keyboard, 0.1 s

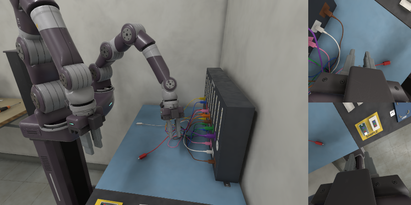R -199 332 431, 4 100 -2, -46 0 -89, 26. L 79 430 632, 9 93 -35, -98 1 -22, 26. Base. Camera 562, -1 40 92, 100 3 0

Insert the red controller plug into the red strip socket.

L> a8 f4 w1 e4
